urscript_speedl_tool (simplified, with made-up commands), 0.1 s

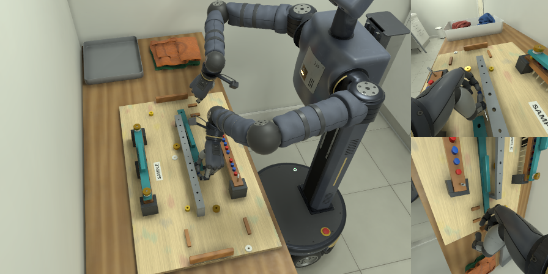R 18 1011 1146, 14 71 70, -62 61 -49, 8, tips 18 30 106, 18 64 107, 6 44 74, -10 40 66, -22 39 60. L -11 1088 789, -46 87 -18, -36 0 93, 2, tips 18 -34 106, 19 -57 108, 6 -45 63, -10 -42 57, -21 -41 51. Base. Camera 1143, 1 75 67, 100 -1 0

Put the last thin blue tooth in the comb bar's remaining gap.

right: speedl(in_tool([0.000, 0.000, 0.000, 0.00, 0.00, 0.00]), a=5)
right: rq_move(232)
right: set_thumb([0.000, 0.000, 0.000])
right: set_index([0.000, 0.000, 0.000])
right: set_middle([0.000, 0.000, 0.000])
right: set_ring([0.000, 0.000, 0.000])
right: set_little([0.000, 0.000, 0.000])
left: speedl(in_tool([0.012, 0.000, -0.021, 0.00, 0.00, 0.00]), a=5)
left: rq_move(255)
left: set_thumb([0.000, 0.000, 0.000])
left: set_index([0.000, 0.000, 0.000])
left: set_middle([0.000, 0.000, 0.000])
left: set_ring([0.000, 0.000, 0.000])
left: set_little([0.000, 0.000, 0.000])
set_base([0.000, 0.000, 0.00])
